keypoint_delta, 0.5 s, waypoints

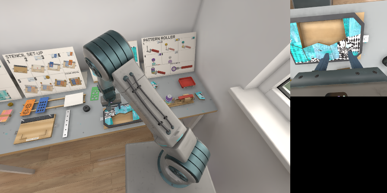R -199 718 416, -1 100 0, -98 -1 -22, 56. Base. Camera 1564, 0 82 58, 100 0 0

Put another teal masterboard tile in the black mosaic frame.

R473482594516501486486501516 B500500500
